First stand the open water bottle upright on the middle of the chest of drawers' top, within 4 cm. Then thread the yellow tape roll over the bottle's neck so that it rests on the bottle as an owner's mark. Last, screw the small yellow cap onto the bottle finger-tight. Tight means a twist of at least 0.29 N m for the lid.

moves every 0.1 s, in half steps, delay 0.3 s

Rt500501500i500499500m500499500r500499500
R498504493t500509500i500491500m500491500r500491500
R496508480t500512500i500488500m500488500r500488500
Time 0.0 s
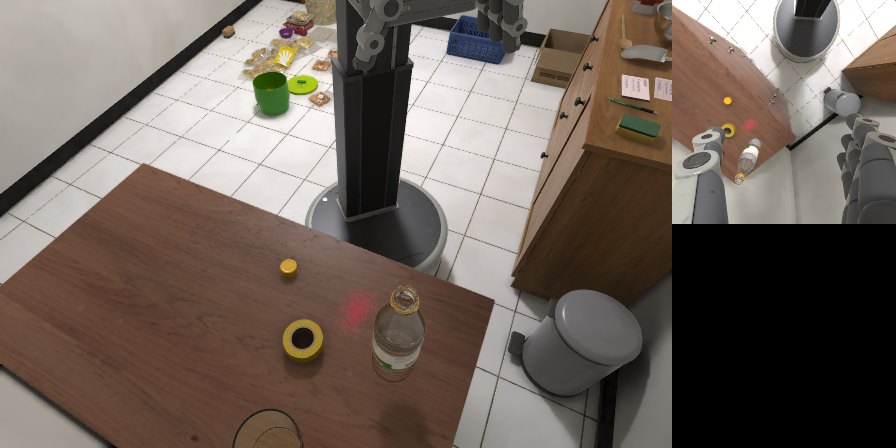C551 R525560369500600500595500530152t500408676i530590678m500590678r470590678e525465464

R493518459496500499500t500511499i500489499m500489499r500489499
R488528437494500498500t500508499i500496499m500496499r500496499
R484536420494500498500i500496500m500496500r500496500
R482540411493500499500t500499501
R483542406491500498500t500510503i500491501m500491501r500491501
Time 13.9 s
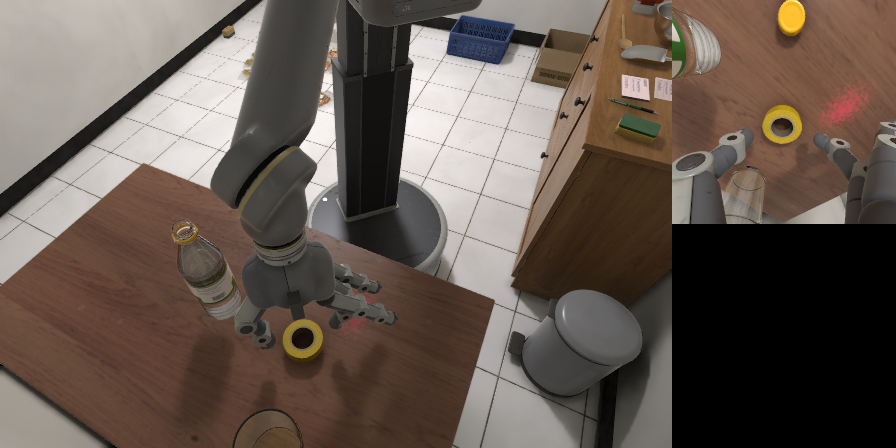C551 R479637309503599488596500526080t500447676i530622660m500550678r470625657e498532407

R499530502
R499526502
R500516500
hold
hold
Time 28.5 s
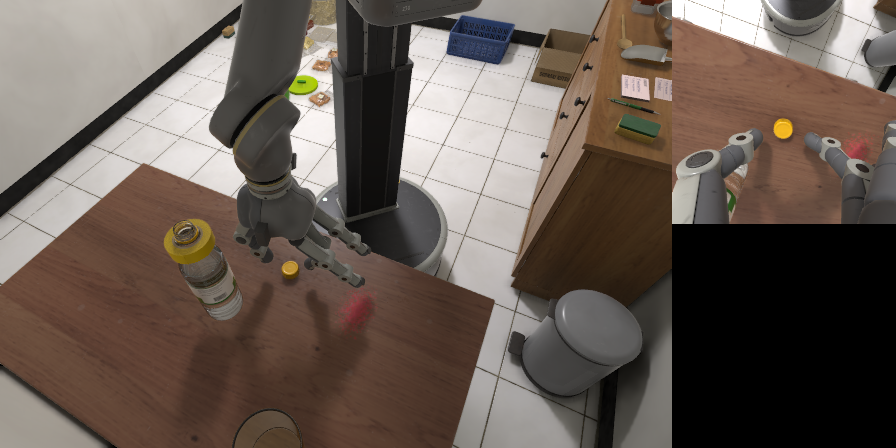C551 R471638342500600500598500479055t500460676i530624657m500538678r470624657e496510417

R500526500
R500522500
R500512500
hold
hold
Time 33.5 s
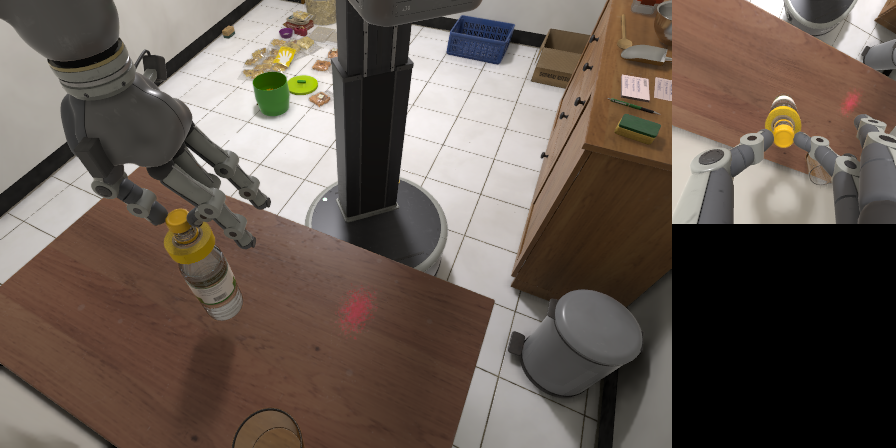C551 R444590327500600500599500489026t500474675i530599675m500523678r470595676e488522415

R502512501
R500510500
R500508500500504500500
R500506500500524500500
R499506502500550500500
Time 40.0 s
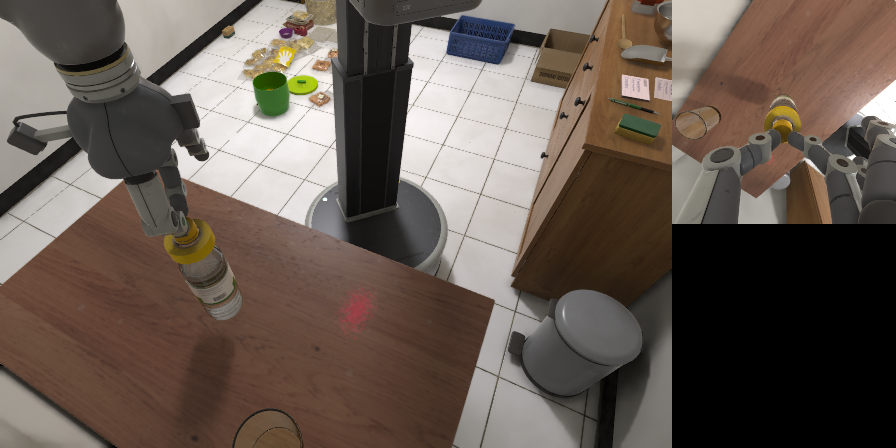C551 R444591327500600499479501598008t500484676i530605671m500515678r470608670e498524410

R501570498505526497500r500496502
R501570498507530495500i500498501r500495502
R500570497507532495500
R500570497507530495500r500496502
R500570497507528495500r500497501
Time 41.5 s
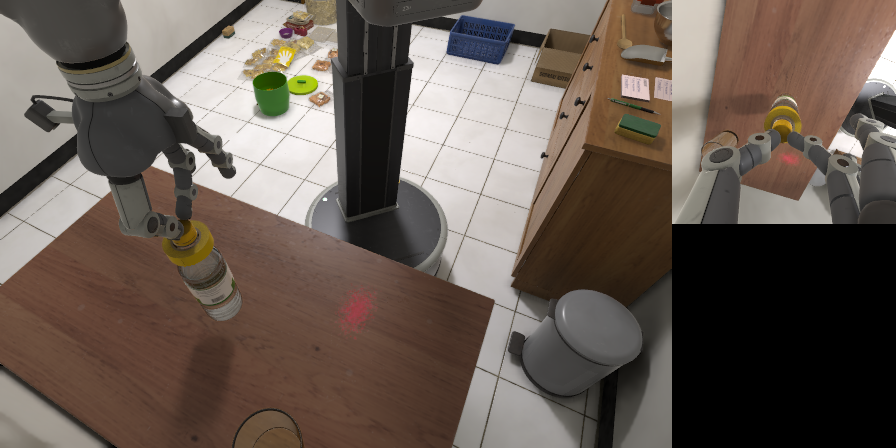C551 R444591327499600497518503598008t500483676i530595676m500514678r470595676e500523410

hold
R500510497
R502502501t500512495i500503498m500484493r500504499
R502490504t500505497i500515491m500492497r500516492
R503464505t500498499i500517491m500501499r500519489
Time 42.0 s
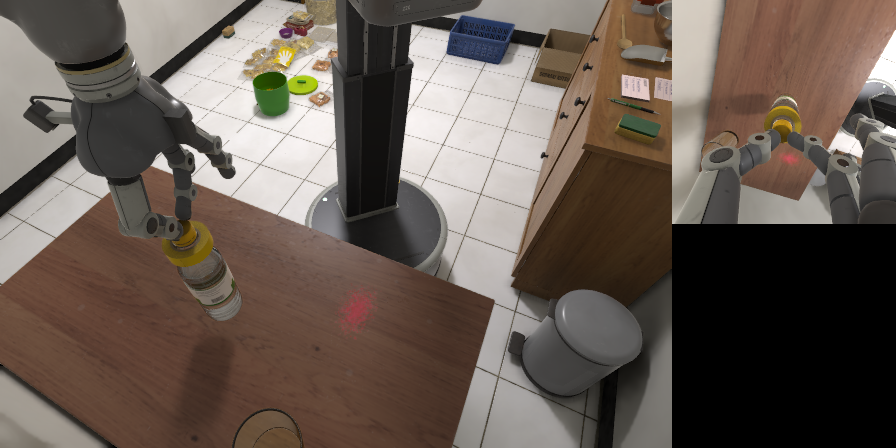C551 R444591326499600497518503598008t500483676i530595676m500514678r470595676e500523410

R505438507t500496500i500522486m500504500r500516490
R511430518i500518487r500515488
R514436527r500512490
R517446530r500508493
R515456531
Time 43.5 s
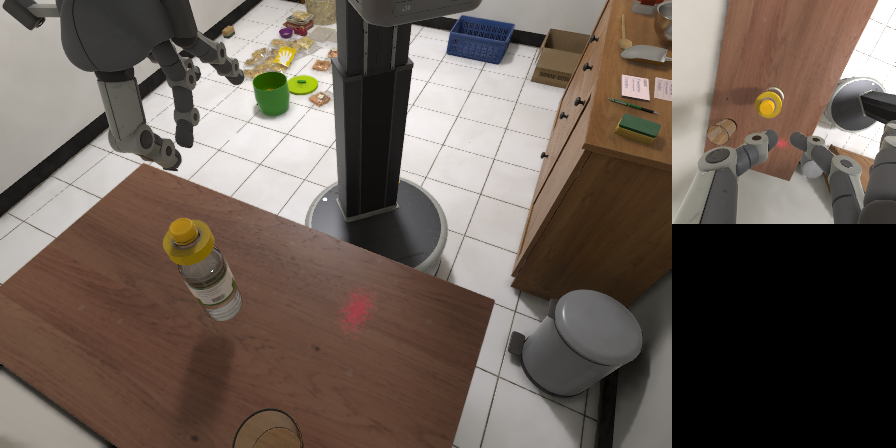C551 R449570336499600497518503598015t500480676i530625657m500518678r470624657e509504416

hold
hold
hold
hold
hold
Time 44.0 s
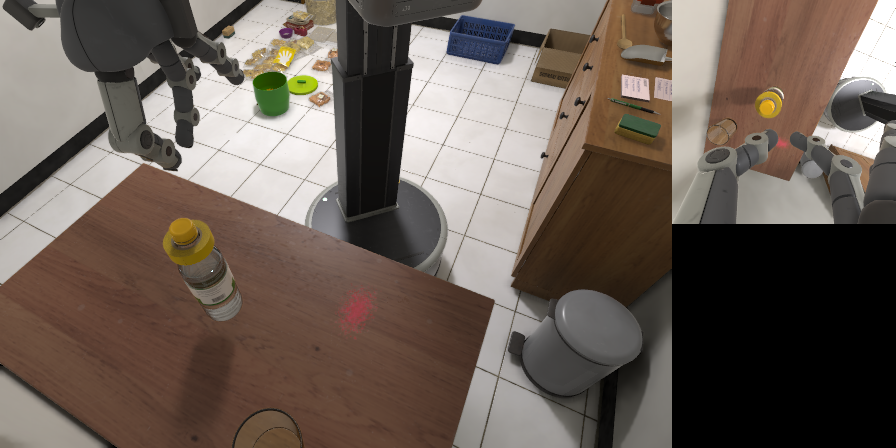C551 R449570336499600497518503598015t500480676i530625657m500518678r470624657e509504416

done
